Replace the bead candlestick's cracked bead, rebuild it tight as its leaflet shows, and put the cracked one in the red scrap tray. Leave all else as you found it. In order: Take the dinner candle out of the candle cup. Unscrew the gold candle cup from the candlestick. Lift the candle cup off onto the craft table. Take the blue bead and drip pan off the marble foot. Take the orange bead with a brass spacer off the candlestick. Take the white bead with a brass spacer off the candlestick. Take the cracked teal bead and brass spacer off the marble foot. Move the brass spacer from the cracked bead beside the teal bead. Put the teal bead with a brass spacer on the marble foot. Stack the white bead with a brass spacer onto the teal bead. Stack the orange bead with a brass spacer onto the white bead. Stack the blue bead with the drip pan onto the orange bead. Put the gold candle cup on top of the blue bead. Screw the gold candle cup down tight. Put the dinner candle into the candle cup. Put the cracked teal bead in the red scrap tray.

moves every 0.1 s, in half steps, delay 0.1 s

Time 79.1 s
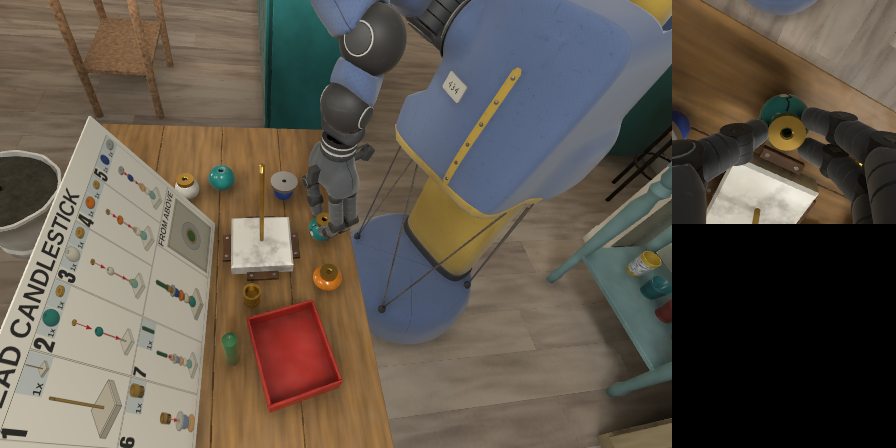C551 R515649372500600500556500417027t500475677i515524678m485523679e461518455

Rt500506498i500496498m500497498
Ri500496499
Rt500504499i500498500m500498499
Rt500504498i500497499m500497499
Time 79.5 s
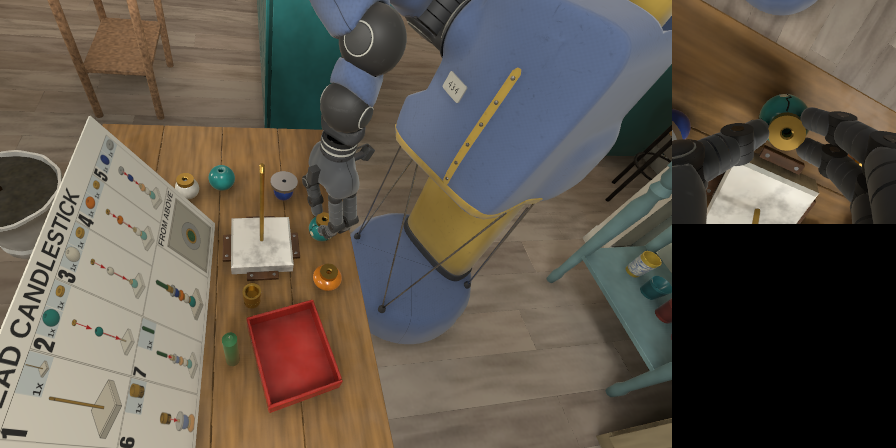C551 R515649372500600500556500417025t500476676i515524677m485523678e461518455

Rt500504499
Rt500505499i500496499
R503494500
R497476503
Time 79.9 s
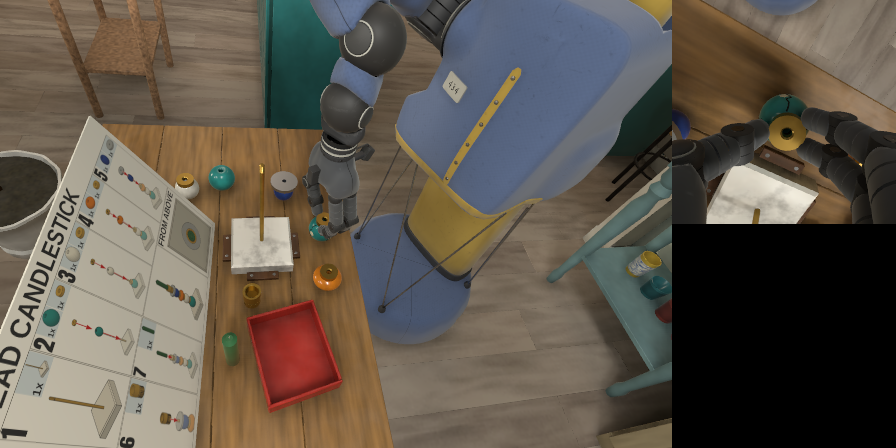C551 R515649372500600500556500417025t500476676i515524678m485523678e461518455

R485458507
R458458521
R433470535e486492574
R412484544t500505498i500495499m500496499e479502585
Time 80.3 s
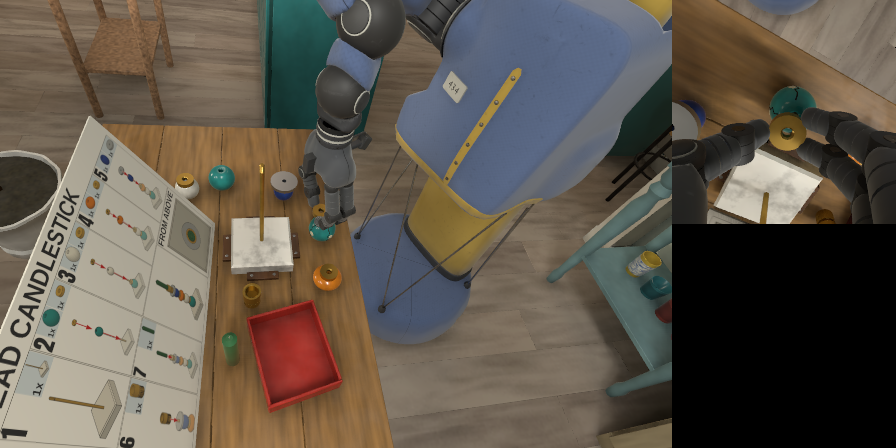C551 R509642375500600500556500417025t500476676i515524678m485523678e460515466

R403492549t500506498m500495499e479510587
R397496551t500507498i500494499e479514587
R398496550e483514584
R398494550i500493498m500494498e485514580
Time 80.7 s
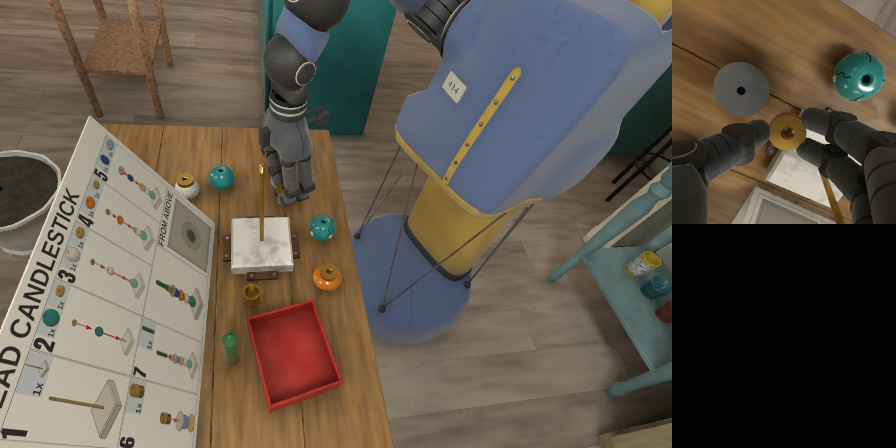C551 R491641383501600500556499417025t500476676i515524678m485523678e456517480

R398496550e487516573
R400494548e490514567
R407498545e493516560
R431500533e495514541
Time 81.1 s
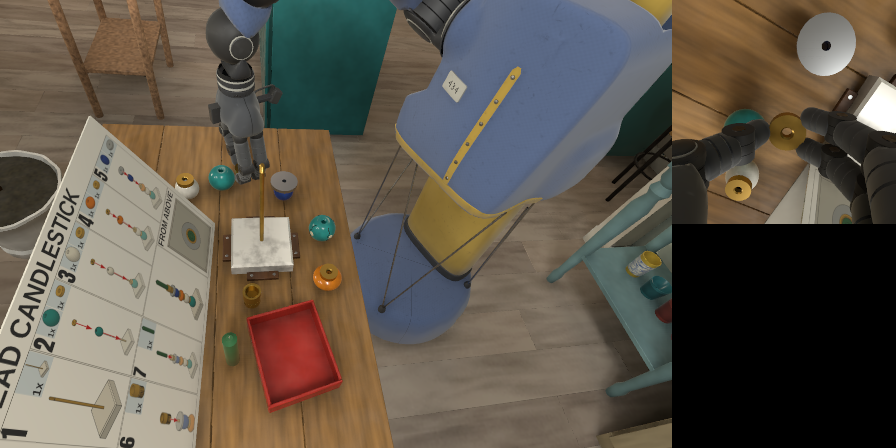C551 R469641394501600500556499417024t500476676i515524678m485522678e454520497

R457502523e496510524
R482500510
hold
hold
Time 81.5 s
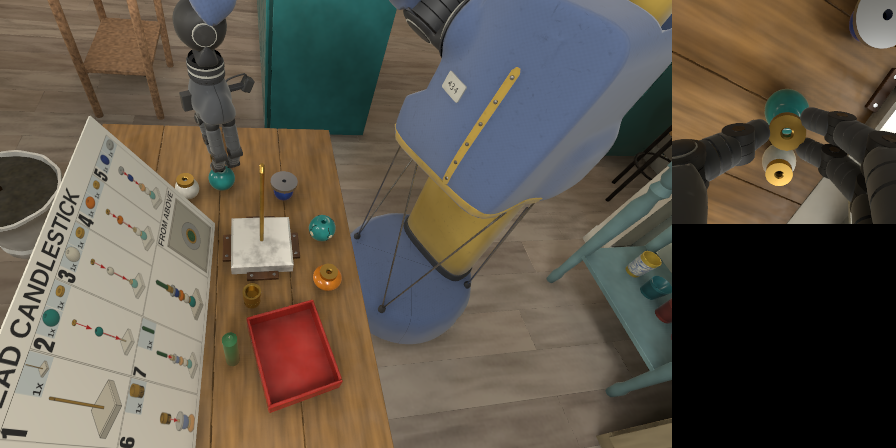C551 R458642399501600500556500417024t500476676i515524678m485522678e453522503

hold
R504510499
R506522498
R506530498
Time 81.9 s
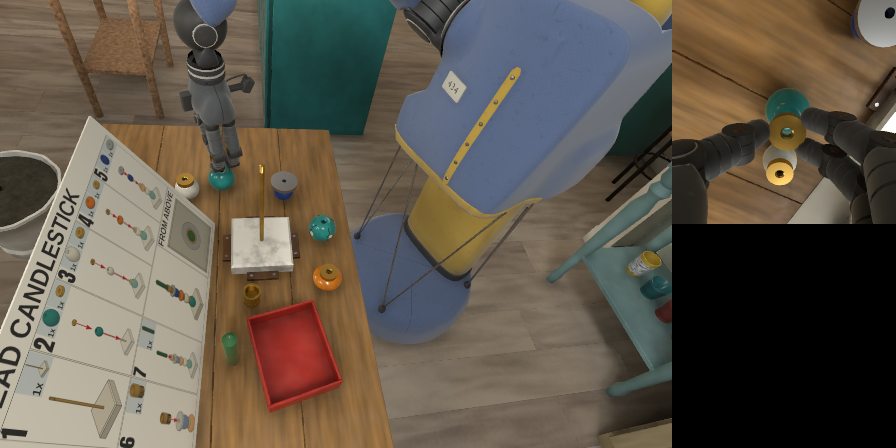C551 R459643399500600500556500417024t500476676i515524678m485522678e452523502

R504526499
R504520499
R503512500
hold
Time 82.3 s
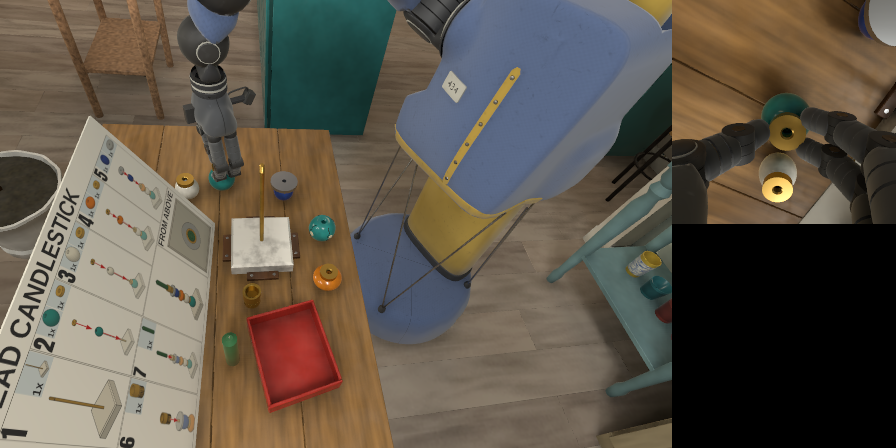C551 R459649398500600500556500417024t500476676i515524678m485522678e451526501

R503500500
hold
hold
R503498500
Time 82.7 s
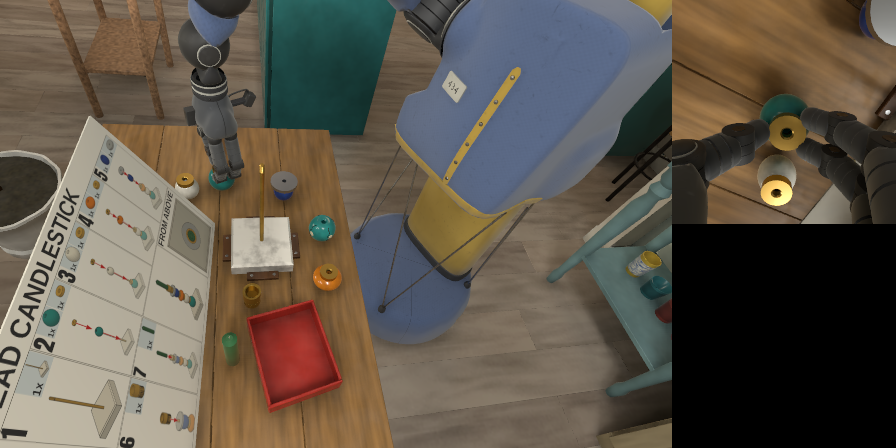C551 R459649398500600500556500417024t500476676i515524678m485522678e450526501

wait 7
Ri500494498m500495499
Rt500503499i500497499m500498499
Rt500499500i500501500m500501500
Rt500498500i500502500m500502500
R502500499t500497500i500503500m500503500
Rt500496500i500504500m500504500
Rt500491500i500508500m500508500
R503496500t500485500i500514500m500514500
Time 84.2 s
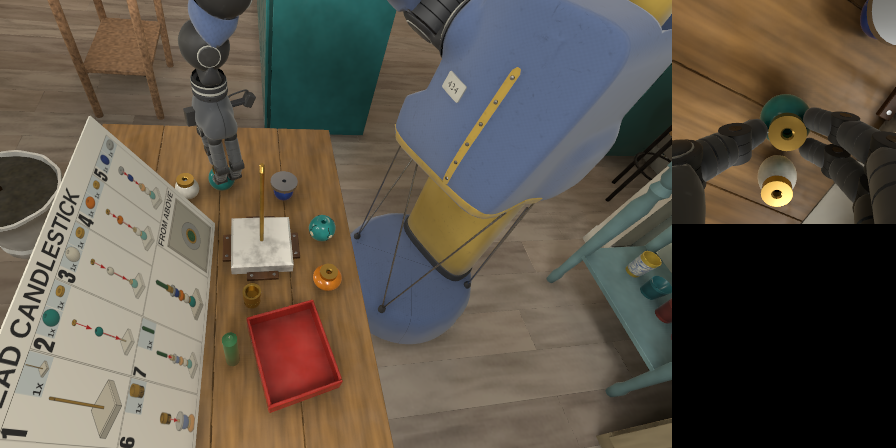C551 R459649398500600500556500417033t500472677i515528678m485527678e450526501

R503498500500500503500i500511500m500512500
R504506502493500511500m500508500
R507516502487500521500
R508522504483500527500
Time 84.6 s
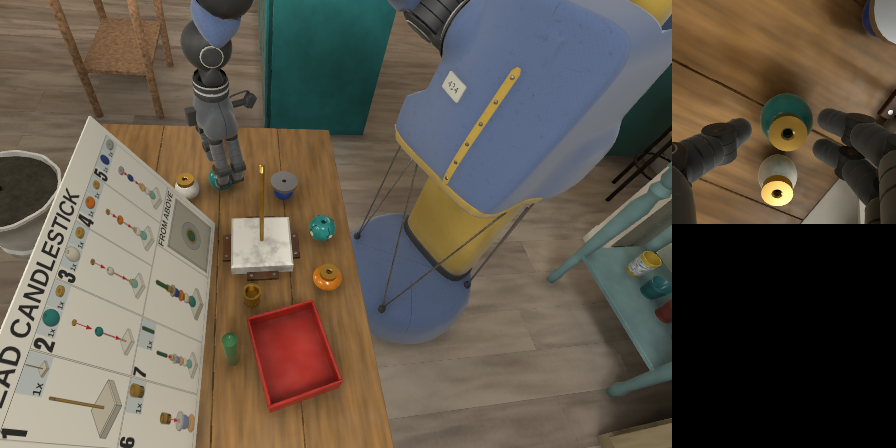C551 R459651399495600497556500417059t500458677i515540678m485540678e450527503

R510522502482500528500t500503500i500497500m500497500
R507522502482500528500m500497500e495512519
R507520502482500525500e495512512
R507512502488500517500t500504499i500497499m500497499
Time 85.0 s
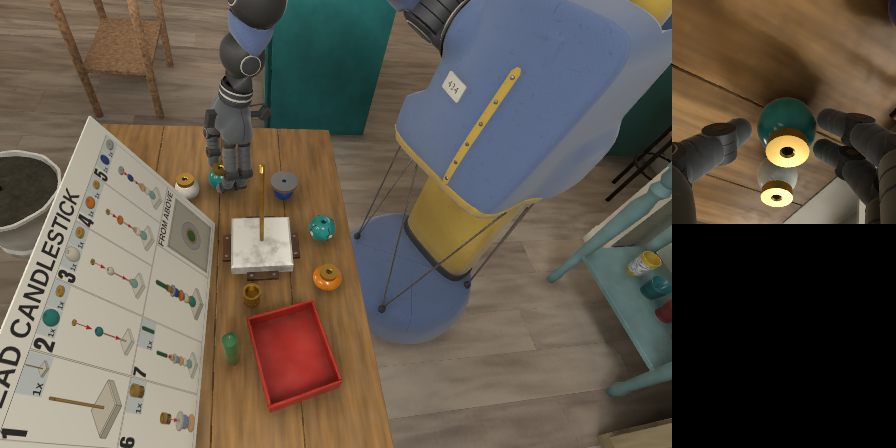C551 R459656399476596485556501417055t500460677i515538678m485538678e449528505

R506502501t500501500i500499500m500499500
hold
Rt500503501i500497501m500497501
Rt500505500i500495500m500495500
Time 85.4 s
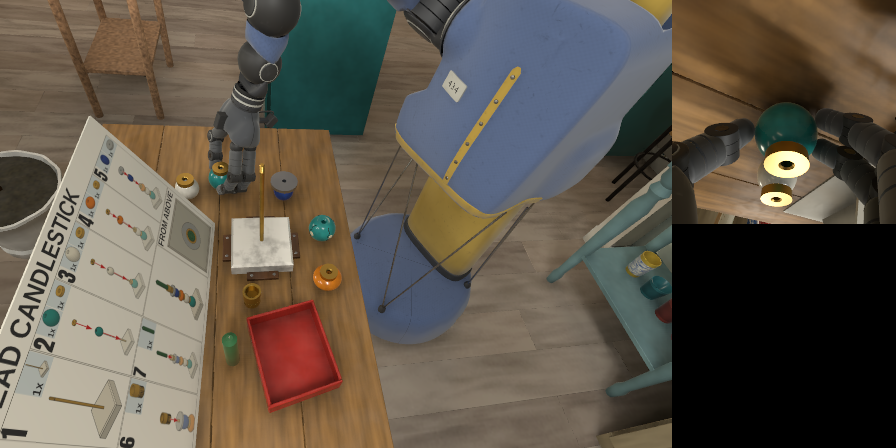C551 R460657399471594481556500417053t500462676i515537678m485537678e449529505

Rt500505500i500495500m500495500
Rt500502499i500498499m500498499
Rt500507498i500495499m500495499
Rt500511497i500492498m500492498
Rt500512497i500490498m500491498
Rt500512497m500491498
Ri500490498
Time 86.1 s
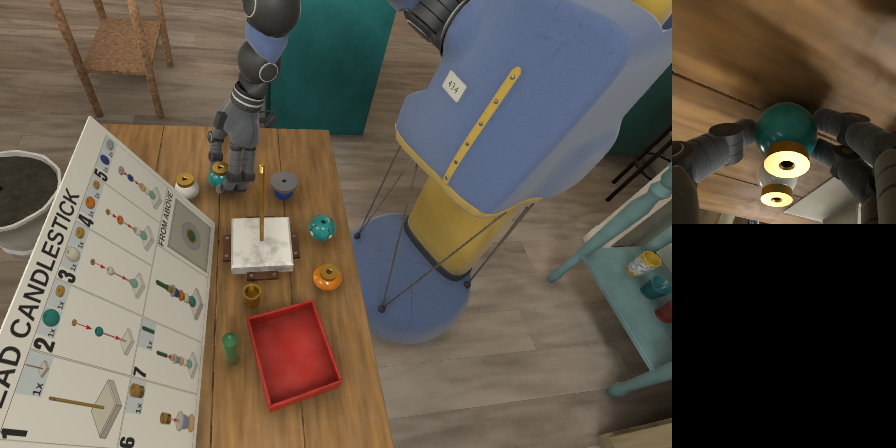C551 R460657399471594481556500417046t500466676i515535678m485534678e449529505

Rm500491498
hold
R503494500
R503476497
R505452493
R514426483e522462508
R524410470e529448497
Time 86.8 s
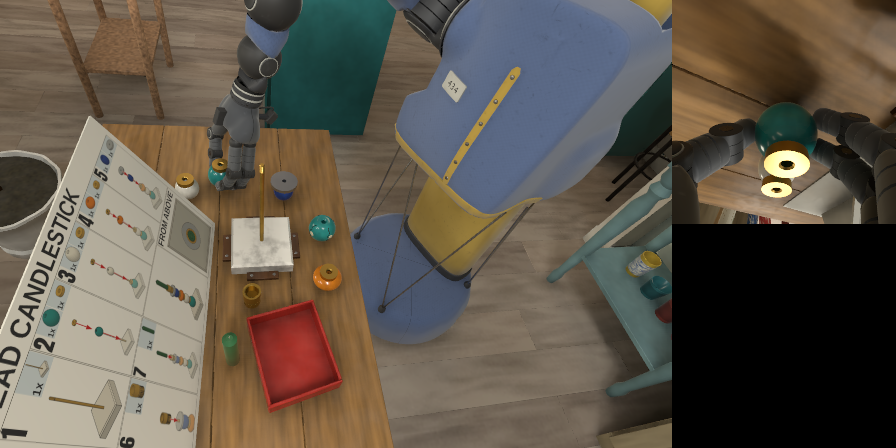C551 R460653399471594481556500417046t500466676i515534678m485534678e450527506

R531404459e532446482
R532406453e531448477
R532408451e532448473
R532408451e532448473
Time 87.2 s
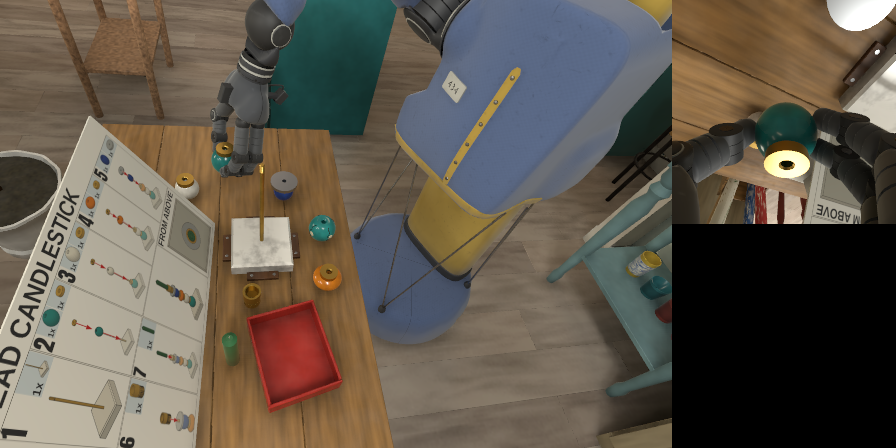C551 R466632390471594481556500417046t500466676i515534678m485534678e459512501

R535408451e534450475
R535408451e535452474
R535408451e535456474
R535408451500498500500e537456475
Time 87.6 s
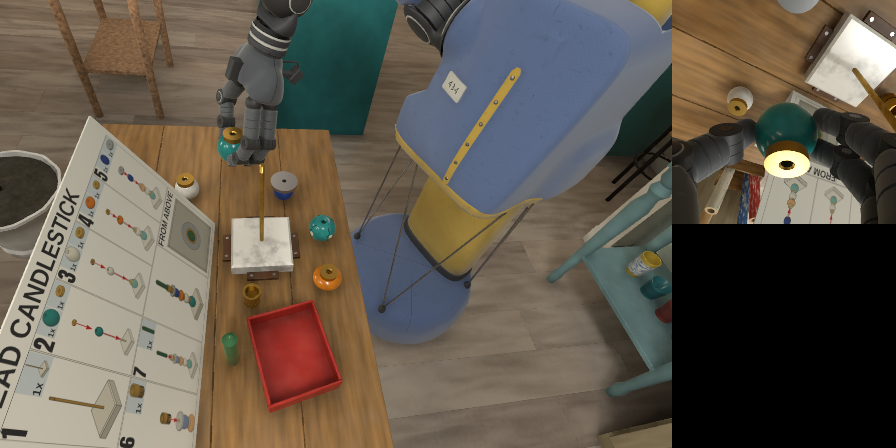C551 R473614380471594481556500417046t500466676i515534678m485534678e467501495

R536412450e537458470
R541422443e537462460
R545442435e532470445
R545466435e526480440
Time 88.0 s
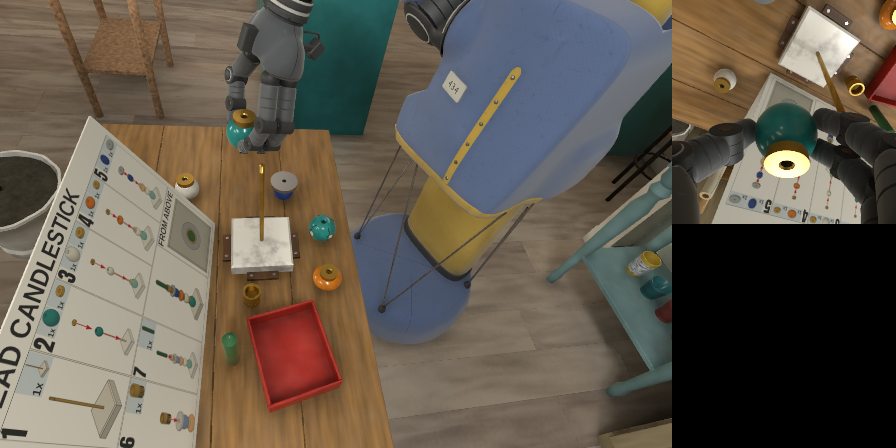C551 R480597369471594481556500417046t500466676i515534678m485534678e476492485

R535490451e512492451
R523506471e502502470
R510508490e495506488
hold
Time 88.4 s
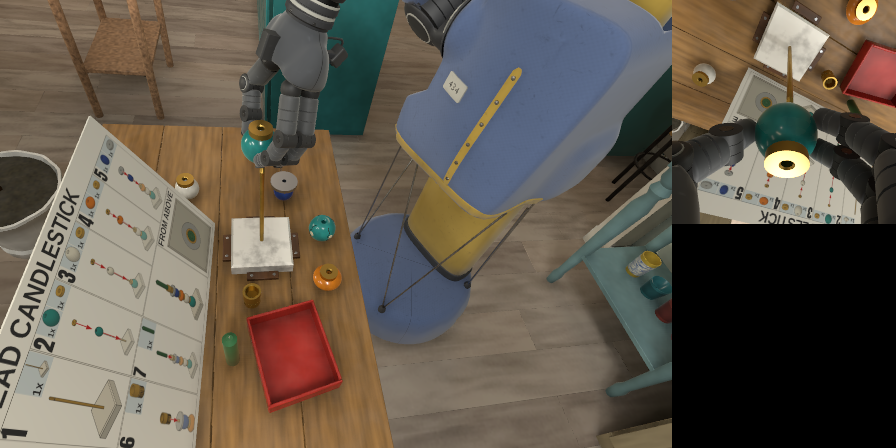C551 R486596360471594481556501417046t500466676i515534678m485534678e478491478

hold
hold
R504498499
R507500499
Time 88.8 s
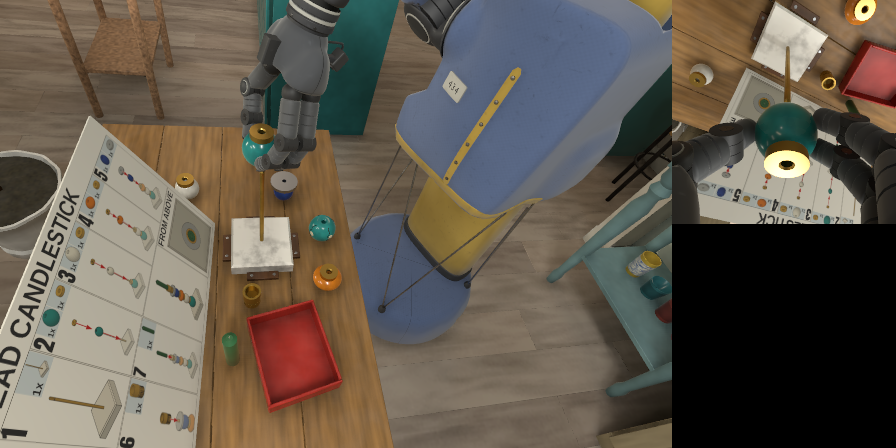C551 R486597360471594481556500417046t500466676i515534678m485534678e478491478

R508502501
R506504501
R504506499
R503506500
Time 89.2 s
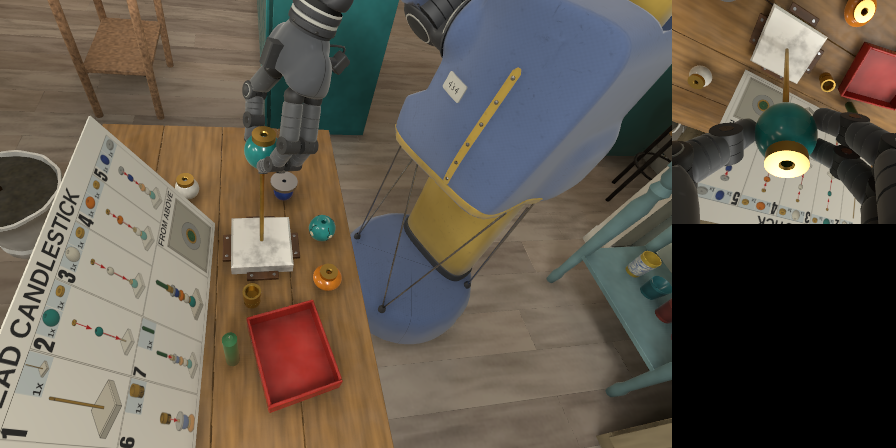C551 R487598360471594481556500417046t500466676i515534678m485534678e478491477

R503504500
R503504500
R504504499
R504502499
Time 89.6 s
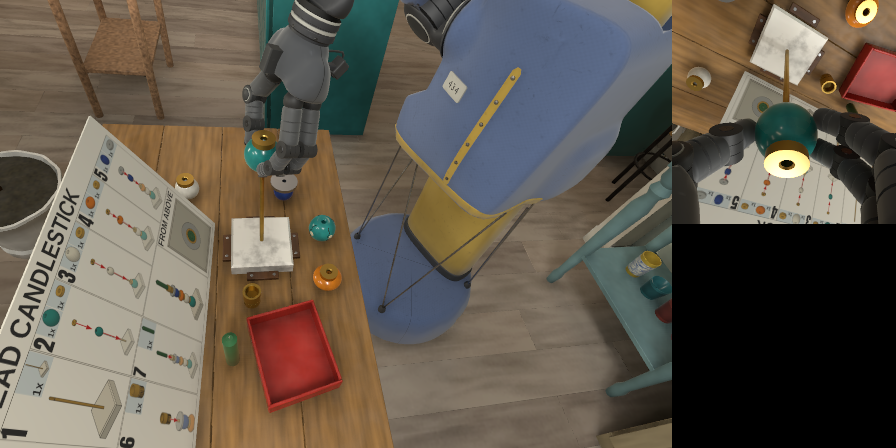C551 R487600360471594481556500417046t500466676i515534678m485534678e477492477

hold
hold
R503516500
R503536500
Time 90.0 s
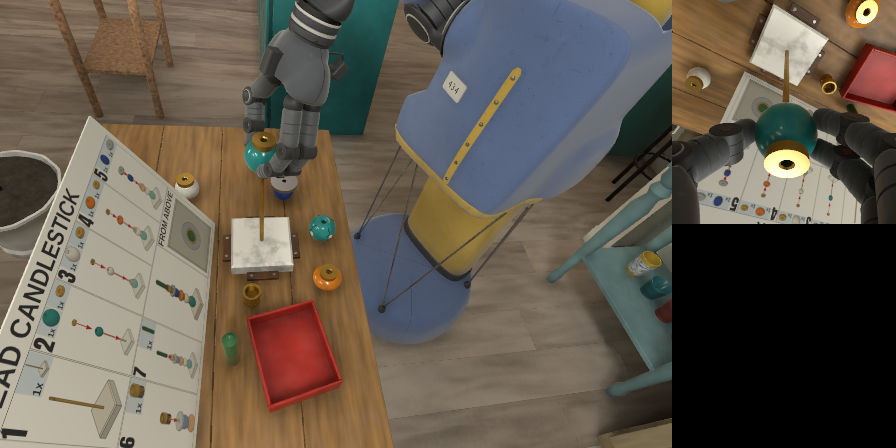C551 R487600360471594481556500417046t500466676i515534678m485534678e477493476

R503546500e481522487
R504540499e486518489
R504530499e487516490
R504530499e484518490
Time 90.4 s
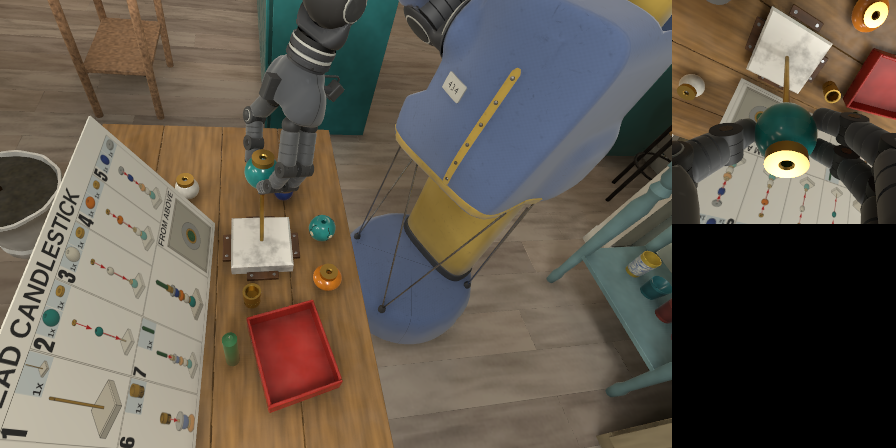C551 R487610360471594481556501417046t500466676i515534678m485533678e474496474

R504544499e480524485
R504562499e475532479
R504578499e472540472
R504584499e469544468
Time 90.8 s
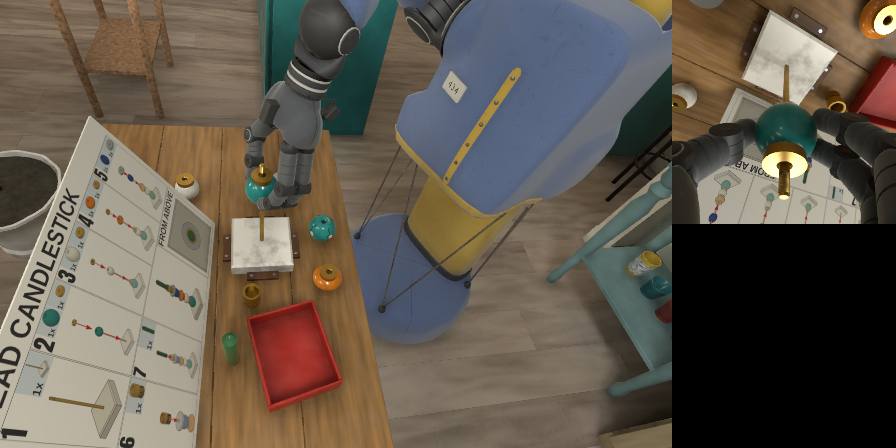C551 R487620360472594481556500417046t500466676i515534678m485533678e471500470

R504588502e469548466
R504586502e471548467
R504582502e472548466
R504574499e475548469
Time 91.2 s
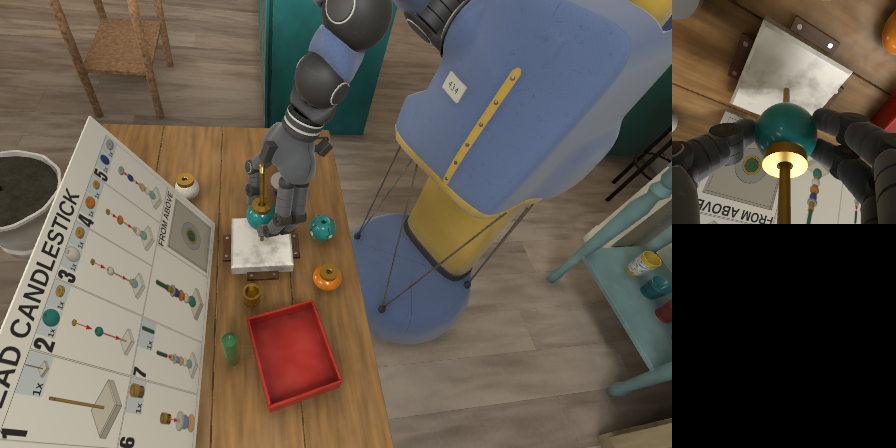C551 R487639360472594481556501417046t500466676i515534678m485533678e466509463

R504554499e479538478
R504534502e487526487
Re492512496
hold
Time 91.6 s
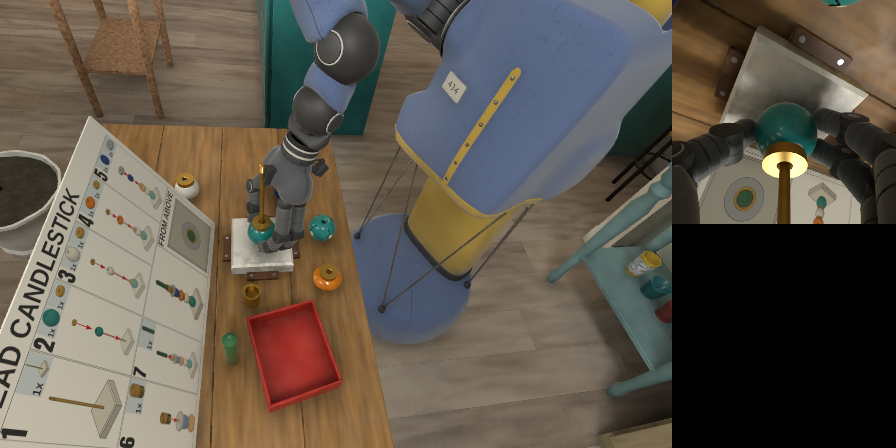C551 R487650360472594481556500417046t500466676i515534678m485533678e462516457

hold
hold
R503496500
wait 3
R503498500t500507499i500494499m500494499
R504498499t500501500i500499500m500499500
Rt500499500i500501500m500501500
R506494501t500498500i500503500m500503500
R514480507t500497500i500504500m500504500
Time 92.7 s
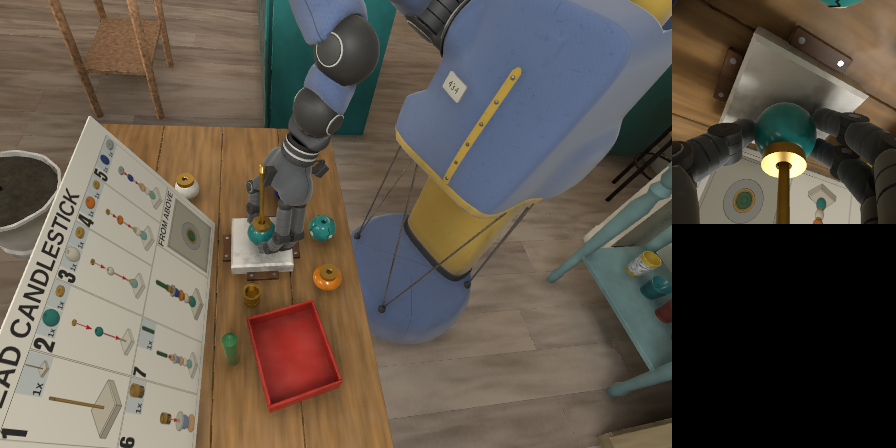C551 R487650360472594481556500417049t500463677i515535678m485535678e462516457

R523460515t500501500i500501500m500500499
R535438523t500500499m500500499
R541428531m500499500e523452538
R533440543t500499500m500501501e516460549
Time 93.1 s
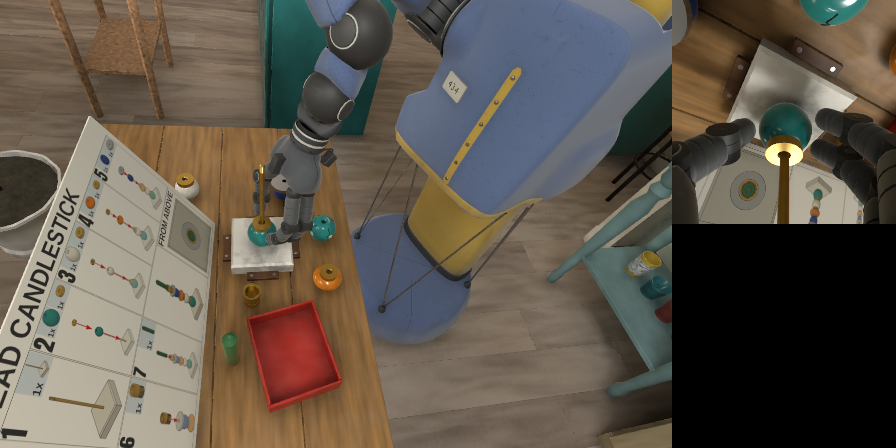C551 R491643363471594481556500417051t500463677i515537678m485536678e464512460

R515464560e503478560
R486492568e483502574
R459508567e471520581
R431516551e463534582
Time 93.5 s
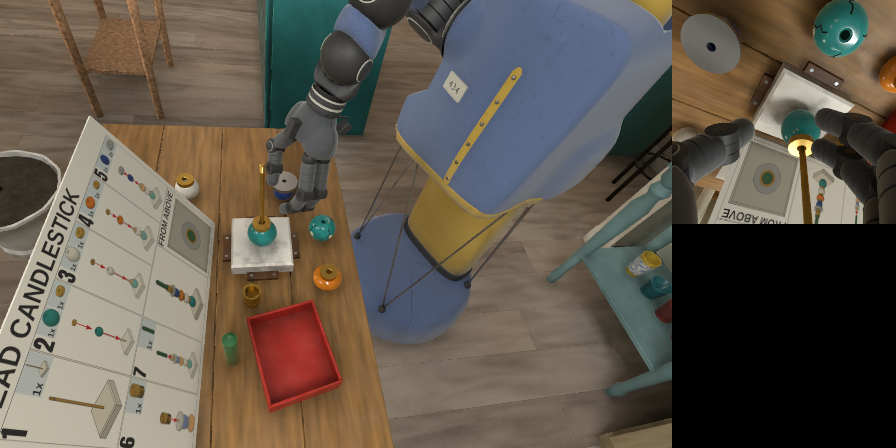C551 R492635377471594480557500418053t500462676i515537678m485537678e464507477

R411516534e463540574
R401514524e465542570
R398514521e468542568
R400512523e472540564
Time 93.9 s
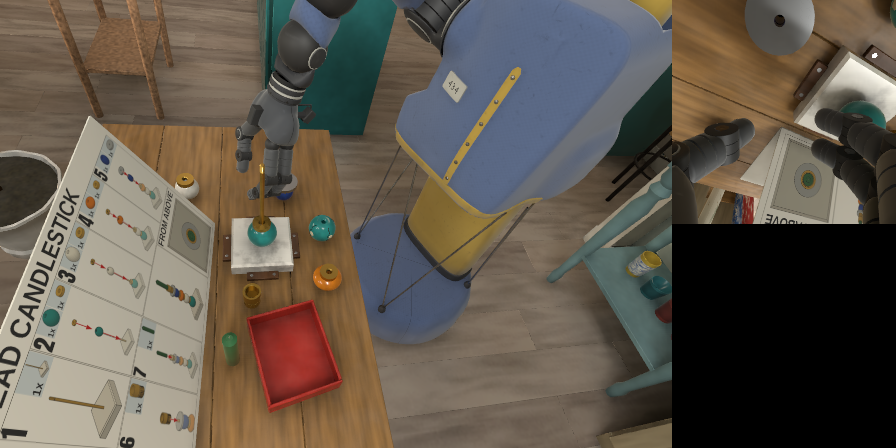C551 R476639383472594481557500418053t500462677i515537678m485537678e458513488

R401512521e477540560
R403512520e480538555
R410512519e482536548
R435510515e485528533
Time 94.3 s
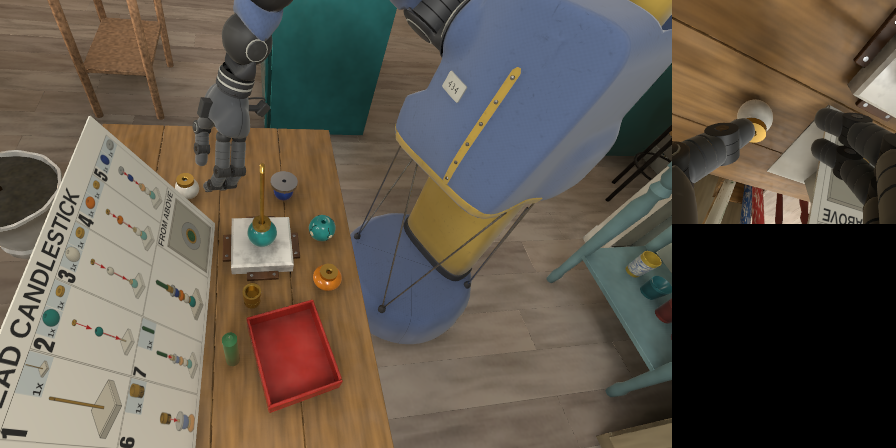C551 R452642388472594481557500418053t500462677i515537678m485537678e453522503

R461510509e490520519
R484506503
hold
hold
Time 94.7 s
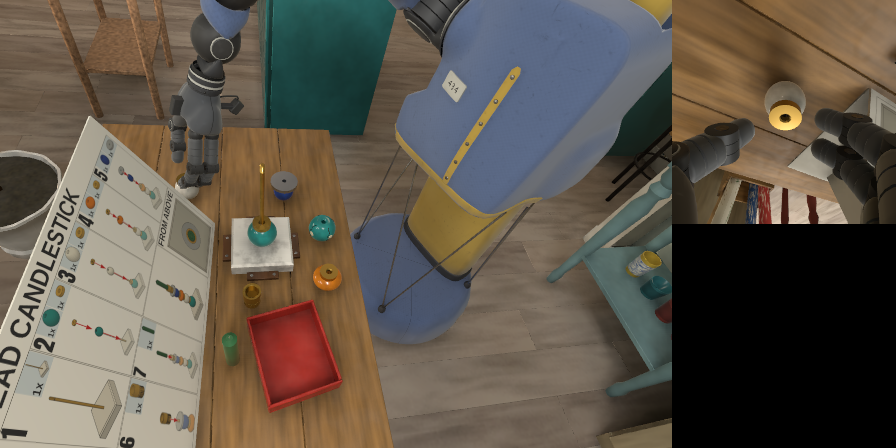C551 R444644390472594481557500418053t500462677i515537678m485537678e451524505

hold
R500516500
R500534500
R501552502
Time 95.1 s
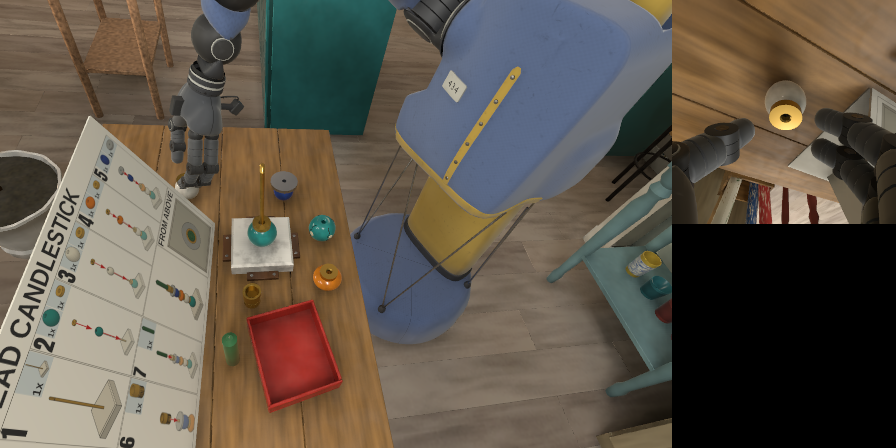C551 R444647390472594481556500417053t500462677i515537678m485537678e450527505

R503552500t500504500i500496500m500496500e483532488
R504542499t500503499i500498499m500497499e487524490
R504524499t500503500i500497500m500496500
R503510500t500503500i500497500m500497500
